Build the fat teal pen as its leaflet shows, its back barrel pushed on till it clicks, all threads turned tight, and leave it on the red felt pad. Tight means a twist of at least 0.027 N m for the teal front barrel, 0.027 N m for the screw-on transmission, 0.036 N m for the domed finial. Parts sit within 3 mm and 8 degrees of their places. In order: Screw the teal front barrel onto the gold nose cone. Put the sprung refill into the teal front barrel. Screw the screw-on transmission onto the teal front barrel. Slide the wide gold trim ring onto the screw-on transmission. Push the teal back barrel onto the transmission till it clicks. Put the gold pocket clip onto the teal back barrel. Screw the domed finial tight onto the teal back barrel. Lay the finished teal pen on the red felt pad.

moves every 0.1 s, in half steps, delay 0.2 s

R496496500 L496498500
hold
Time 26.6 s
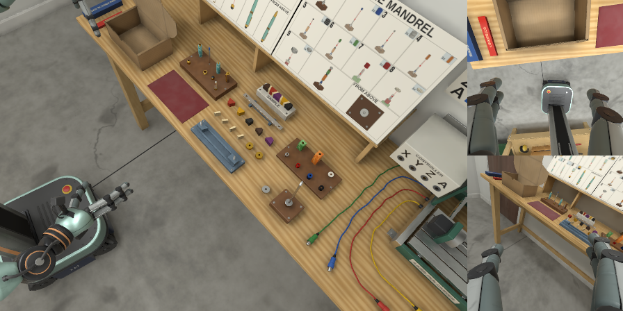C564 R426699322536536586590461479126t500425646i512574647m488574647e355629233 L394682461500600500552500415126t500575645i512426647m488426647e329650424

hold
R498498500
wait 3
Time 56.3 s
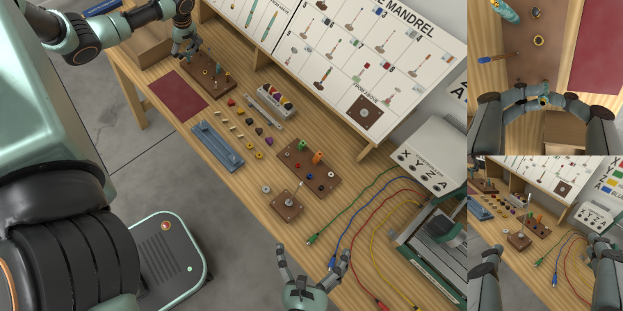C564 R554684279534536587590462480126t500425646i512574647m488574647e485614188 L471715456500600508440507420005t500512629i512490631m488490631e412646398

L500500498502404498500
L500506498502438498500
L498508500500482500500
L496506500498538502500
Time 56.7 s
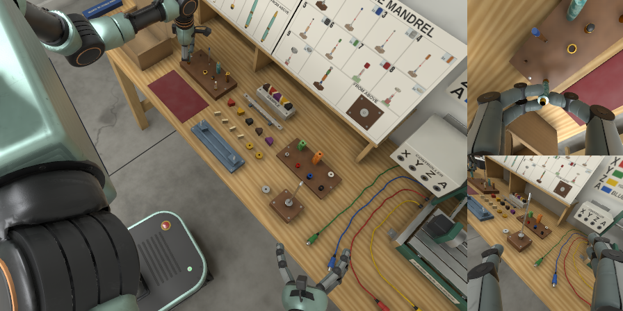C564 R554684279534536587590462480126t500425646i512574647m488574647e485614188 L471715456497600509506509401005t500512629i512490630m488490631e414646398

L494504500498580502500t500497499i500502499
L494504500498600502500t500496499
L494504500498604504500i500503499m500503499
L494504500496608504500
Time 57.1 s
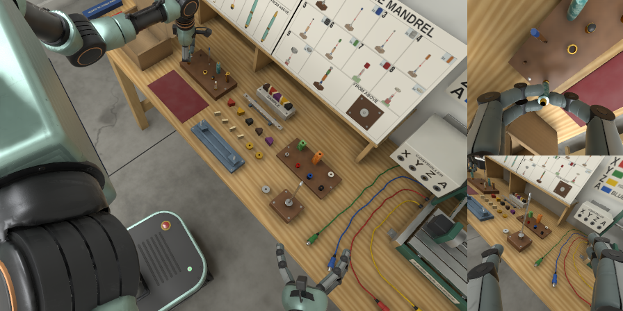C564 R554684279534536587590462480126t500425646i512574647m488574647e485614188 L471715456499600509465508407005t500512629i512490630m488491630e413646398

L494504502496606504500
L494504502496606504500
L494504502496598504500
L496500500498564502500t500497499
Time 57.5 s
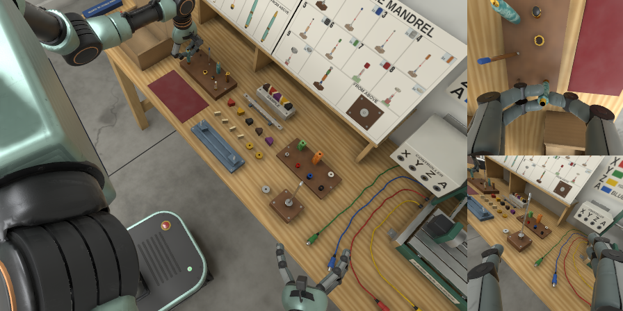C564 R554684279534536587590462480126t500425646i512574647m488574647e485614188 L471715456502600506410505456004t500512629i512490630m488490630e411646399

L496494500500520500500
L496494500500466498500m500503499
L498496498502422498500t500499499i500502499m500502499
L498498496502402498500
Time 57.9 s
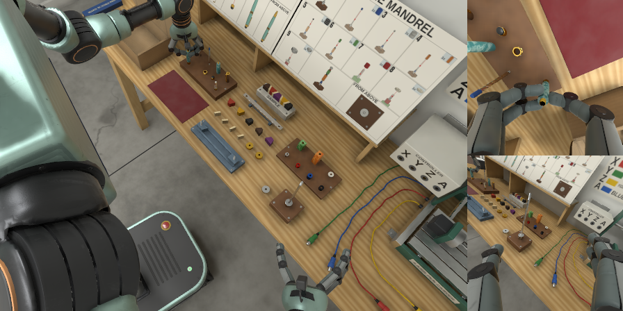C564 R554684279534536587590462480126t500425646i512574647m488574647e485614188 L471715456503600505403504477005t500512630i512490631m488490631e411646400

L500498496502396496500
L500498498504396496500t500498499
L500498500504396498500
L500498500502398496500t500497499
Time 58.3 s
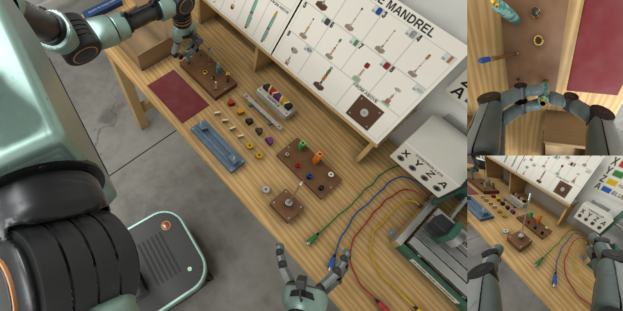C564 R554684279534536587590462480126t500425646i512574647m488574647e485614188 L471715456501600508441507420005t500512629i512490631m488490631e412646398

L500500498502404496500
L500504500502440498500
L498508500500484500500t500498499
L496506500498538502500
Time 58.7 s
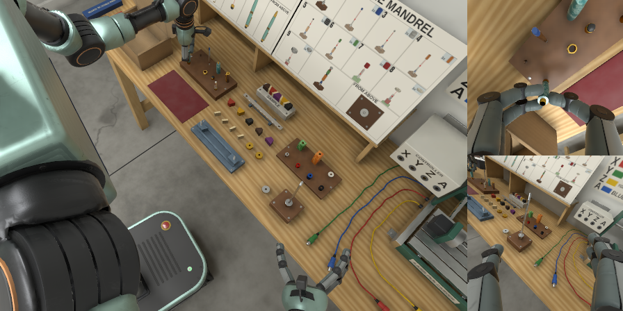C564 R554684279534536587590462480126t500425646i512574647m488574647e485614188 L471715456496600509506509401005t500512630i512490631m488490631e414646398

L494504498498580502500
L494504500498600502500i500503499
L494504500496604504500t500497499m500503499
L494504500496604504500
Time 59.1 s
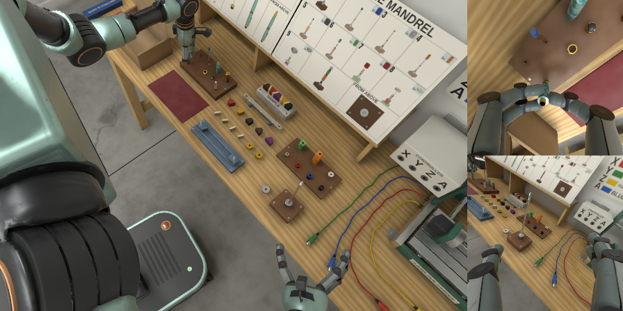C564 R554684279534536587590462480126t500425646i512574647m488574647e485614188 L471715456499600509473508404005t500512629i512490630m488490630e413646398

L494504502496606504500
L494504502496604502500
L494504502498598502500
L494504500498564502500
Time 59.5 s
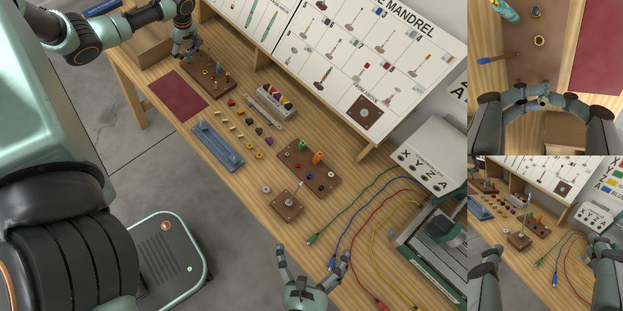C564 R554684279534536587590462480126t500425646i512574647m488574647e485614188 L471715456502600506415505448004t500512629i512490630m488490630e411646399

L496504500500526502500
L496504500
hold
hold
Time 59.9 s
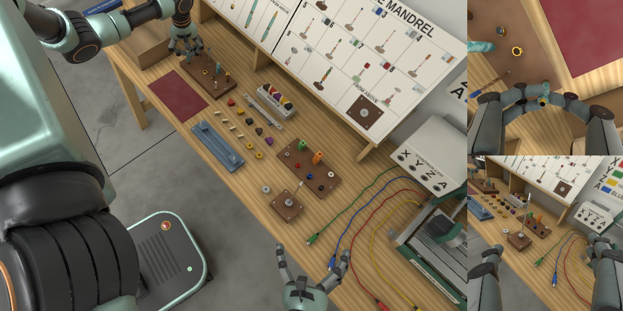C564 R554684279534536587590462480126t500425646i512574647m488574647e485614188 L471715456503600505402504482004t500512629i512490630m488490630e411645400

L496498500
L496494500
L496494500t500498499m500502499
Lt500499499i500502498
hold
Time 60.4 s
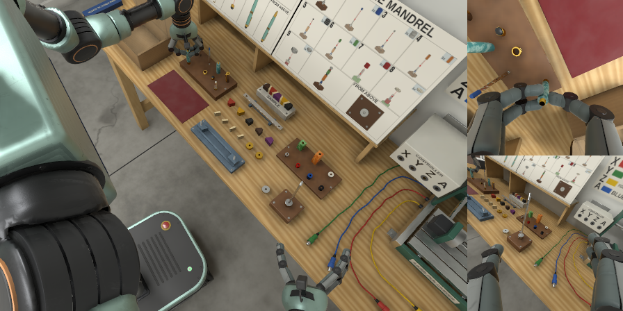C564 R554684279534536587590462480126t500425646i512574647m488574647e485614188 L471715456503600505402504483005t500512630i512490631m488490631e411646400

L498494498
hold
Lt500498499i500503499
Li500502499
